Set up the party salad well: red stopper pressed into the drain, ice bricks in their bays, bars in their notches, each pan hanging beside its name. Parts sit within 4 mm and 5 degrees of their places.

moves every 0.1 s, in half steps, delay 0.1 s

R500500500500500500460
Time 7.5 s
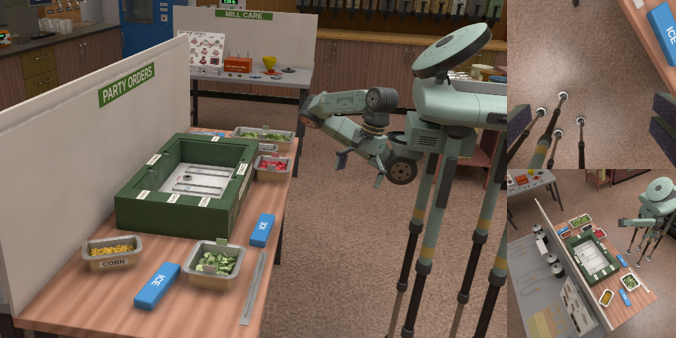C524 R585643567485599500429489570120e559615644

R498500516500502500460
R496502540500504500460e508502544
R491504572500510502460e526494585
R490504598500514502460e533504608
R489504614502516502460e548506626
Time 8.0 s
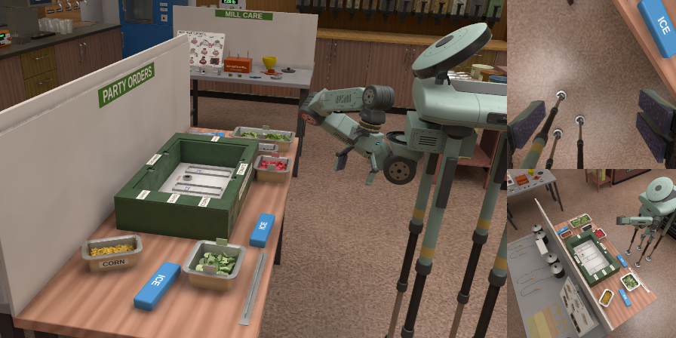C524 R583643580484599501434489574089e563615659

R488506620502516502460e563508633
R488506622502518502460e591498639
R489504618502518502460e606500633
R487504617502520502466e617506622
R486506619502520502500e633510611
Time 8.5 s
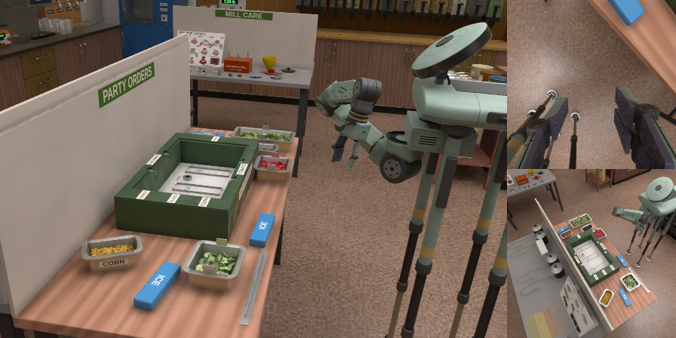C524 R581645607482598503445488583048e580617686

R488506620504520503500e647508597
R488506622504522503500e662504580
R488504620503522505500e665504561
R487504617501520504500e660502538
R486504621504522503500e648508526
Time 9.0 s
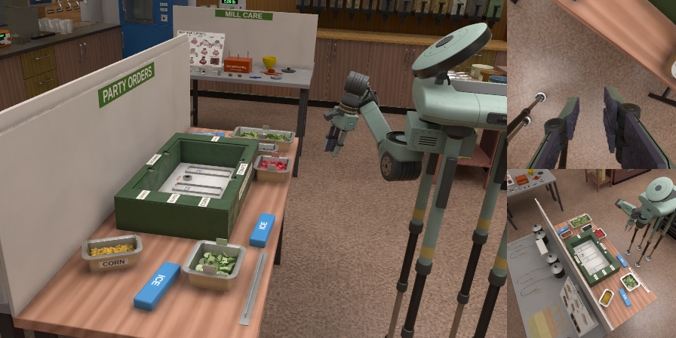C524 R577646641480598508463485592028e626620712

R486504621504522503500e629510513
R488506620504522503500e619504499
R489504618503522505500e600508495
R488504620503522505500e591502487
R487506617503522505500e573502486
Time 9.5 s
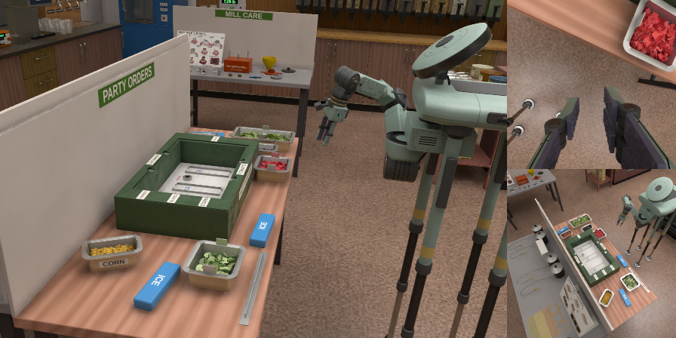C524 R575647668480597513480483596028e650622713

R487506617504522503500e550506491
R486506619504520503500
R486506619504520503500
R485506617504520503500
R484508619504522503500
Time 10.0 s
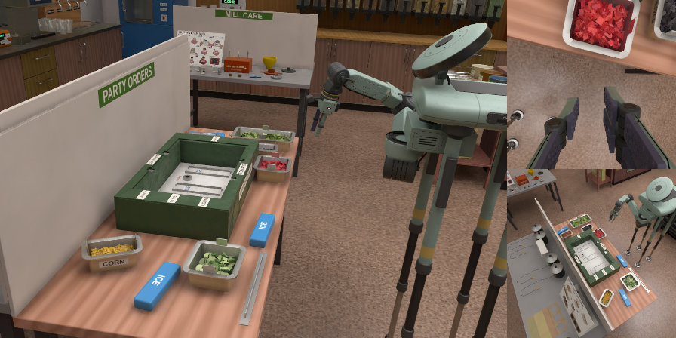C524 R571649702481597518499482598028e663626712

R484510619506520503500
R486510619506520503500
R486510619504518503500
R484514619504518503500
R483520617504516503500
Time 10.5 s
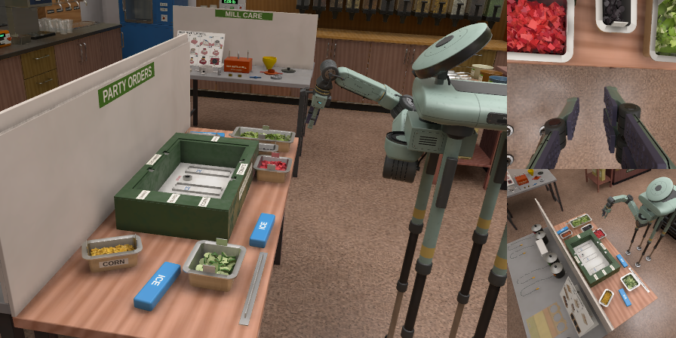C524 R569652732483596523516480597028e662629713

R485522599504514503500
R490524569504510503500
R492520539504508501500
R494510515
hold
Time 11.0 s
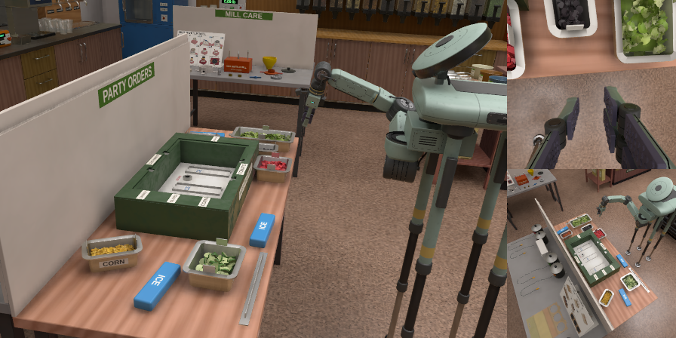C524 R567657748485595526524478595028e659631714

hold
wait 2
R498500500
R498500500
R498500500
hold
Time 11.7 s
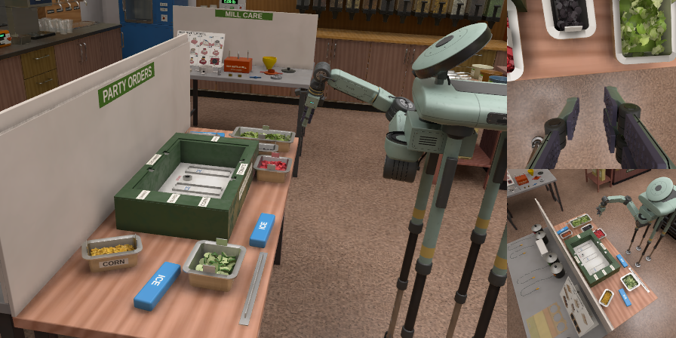C524 R566657748484595526524478594028e658631715

hold
B501500500
B507501501
B518503503
B531505504
B543507506
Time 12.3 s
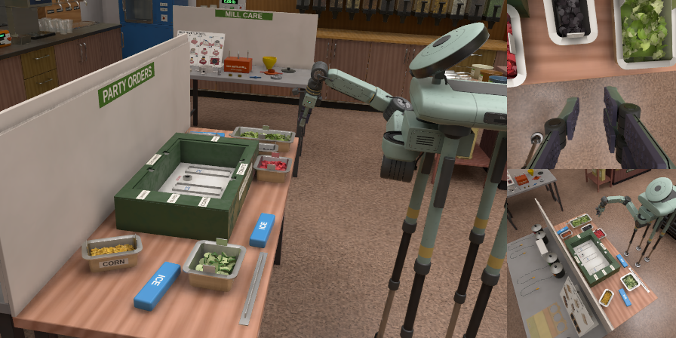C524 R560656748484595526524478595028e651631715

R496502499500500500500 B553508507
B561509508
B566510509
B567510510
B568511510
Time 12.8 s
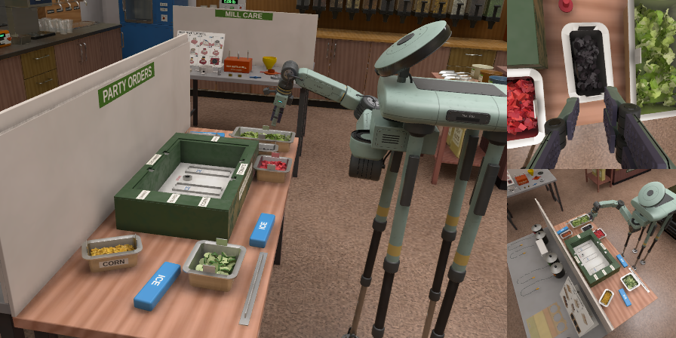C524 R524657745483595526521478595028e618631715

B565510509
B560509508
R502500500 B551508507
B542507506
B530505504
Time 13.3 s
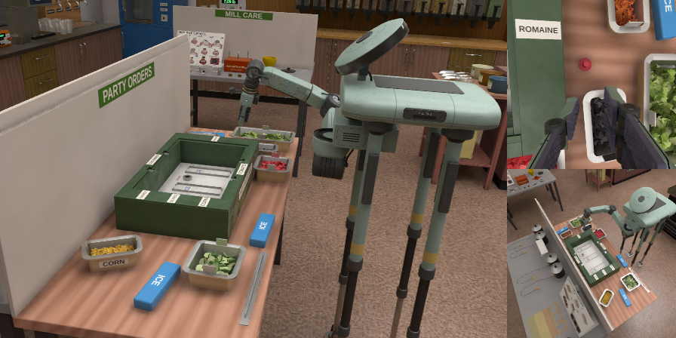C524 R493657743483595525518478596028e590631715

B519503503
hold
hold
hold
hold
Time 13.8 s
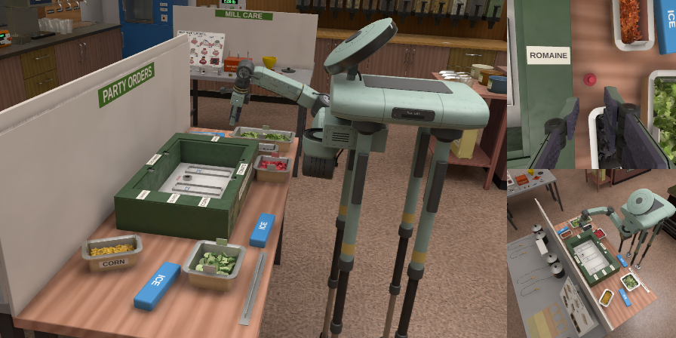C524 R487656742482595525518478596028e581631715

hold
hold
R496520512496500497500
R488546525491500493500
R482576540482500487500
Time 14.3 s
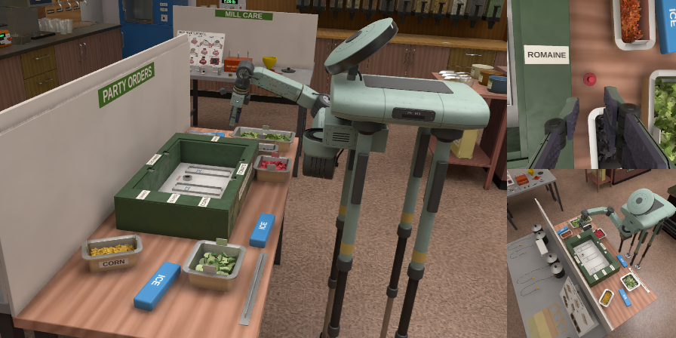C524 R485661744484596522517480597028e578633715

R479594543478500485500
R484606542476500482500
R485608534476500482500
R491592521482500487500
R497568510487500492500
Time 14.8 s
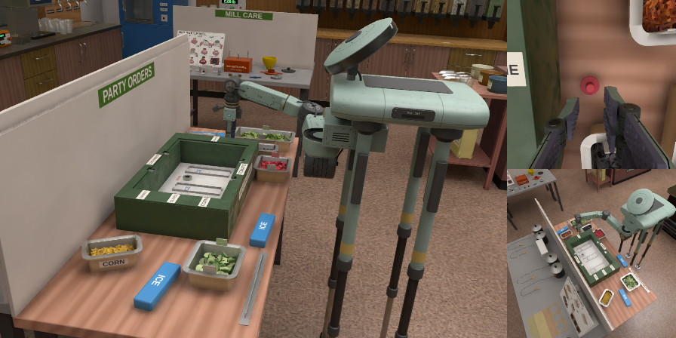C524 R481686753498600502516498599028e564643718

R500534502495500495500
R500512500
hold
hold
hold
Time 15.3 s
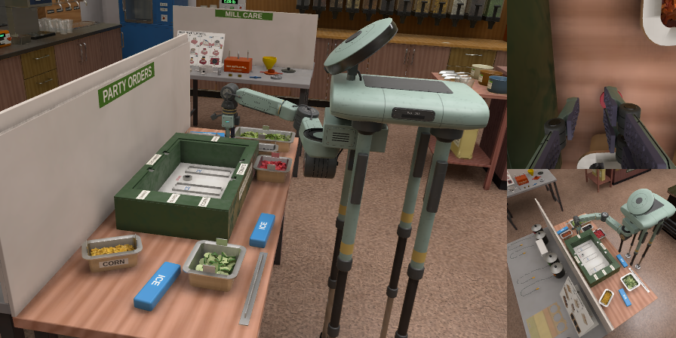C524 R481690753501600500516500599028e563646719

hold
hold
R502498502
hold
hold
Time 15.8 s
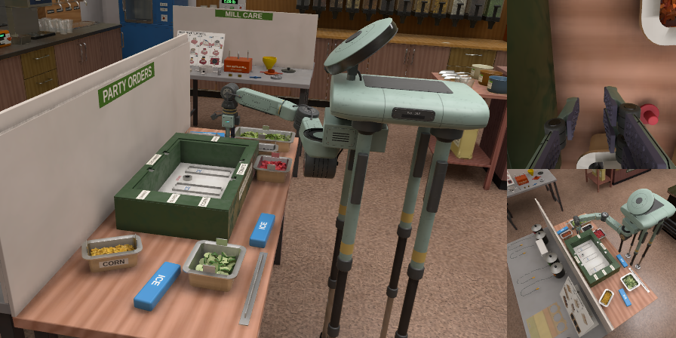C524 R481690754500600500516500599028e563645719

hold
R500482500
R502460502
R505430507e493446491
R512414518e492434487
R521414533e492446487
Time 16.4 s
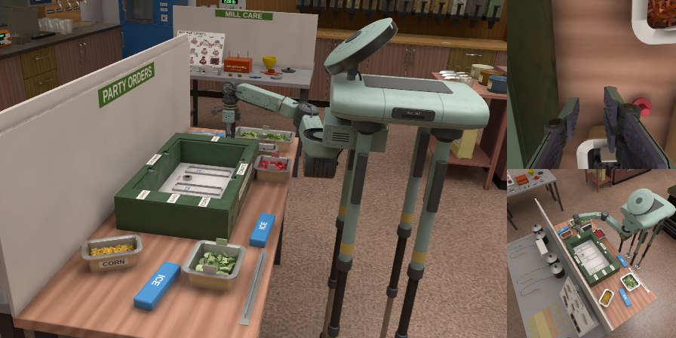C524 R482683754501600500516500599028e562640718

R531436549
R543464567
R549486576
R546500570
R533504551
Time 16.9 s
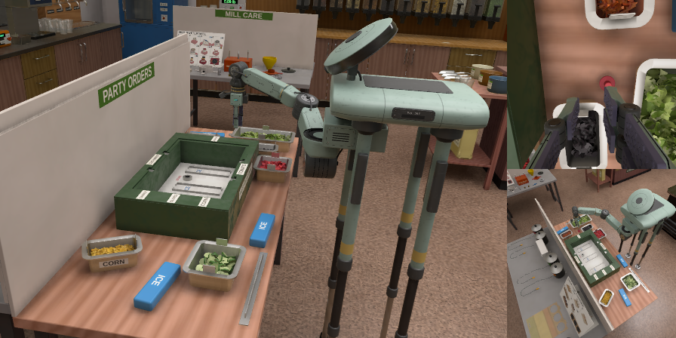C524 R491668768500600499516500599028e560632716

R518504529502500500500
hold
hold
hold
R496518497
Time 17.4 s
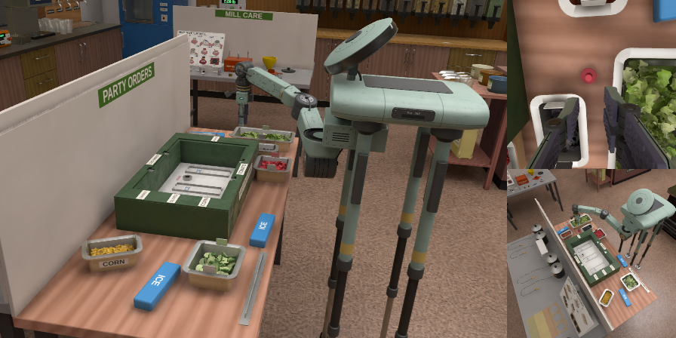C524 R495669775500600500516500599028e559632716

R493540495
R493568493
R495582495
R498592500
R500594500
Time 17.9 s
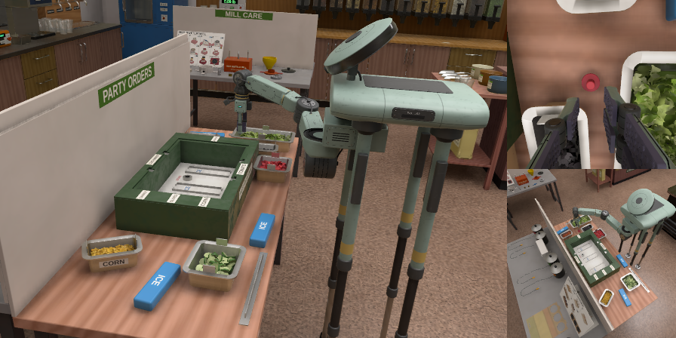C524 R494683774500600500516500599028e563640718

R500580500
R500560500
R500542500
R500528500
R500514500
